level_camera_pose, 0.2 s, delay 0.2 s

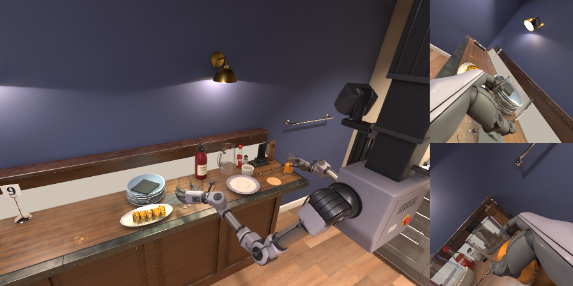R 593 778 1407, -99 12 4, 4 0 100, 53, tips 15 13 124, 24 80 125, 5 82 125, -14 82 121, -35 80 110. L -129 736 1000, -46 17 87, 88 0 47, 74, tips 15 -6 126, 25 -95 126, 5 -96 125, -15 -94 121, -38 -93 107. Base. Camera 864, 2 41 91, 100 -5 0
R648695602401512504504500600053t500500500i500500500m500500500r500500500l500500500 L468684500454517587588500547074t500500500i500500500m500500500r500500500l500500500 B500500500

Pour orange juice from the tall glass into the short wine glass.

R645681601401512502502500600038t503531493i499484498m500489498r500496500l501499500 L471679493454517587589499546059t502474498i499515501m500511500r500502500l500502501
